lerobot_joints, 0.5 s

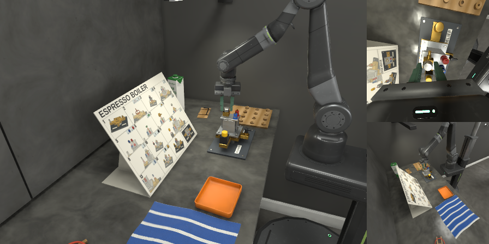R joints -9 26 99 0 55 77, 474 -4 173, 0 0 -100, -93 -37 0, 31. Torso joints 480. Base. Camera 86 998 664, 47 -75 -46, -86 -51 -4
{"j1.pos": -8.7, "j2.pos": 25.8, "j3.pos": 99.4, "j4.pos": -0.4, "j5.pos": 54.6, "j6.pos": 77.0, "grip.pos": 28, "t1.pos": 479.9, "forward.pos": 0.0, "left.pos": 0.0, "turn_left.pos": 0.0}

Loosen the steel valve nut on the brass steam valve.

{"j1.pos": -8.3, "j2.pos": 26.0, "j3.pos": 99.2, "j4.pos": 0.1, "j5.pos": 54.9, "j6.pos": 100.0, "grip.pos": 0, "t1.pos": 479.9, "forward.pos": -0.2, "left.pos": -0.1, "turn_left.pos": 0.0}
